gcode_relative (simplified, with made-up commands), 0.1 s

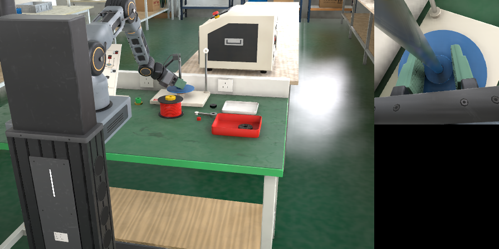R 646 -172 83, 46 -71 -53, -84 -54 0, 39. Base. Camera -1170 -646 651, 90 22 -38, 23 -97 -2

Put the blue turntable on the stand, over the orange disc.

G91 G1 X0.0 Y-0.1 Z-0.3 A0.0 B0.0 C0.0 S55.9
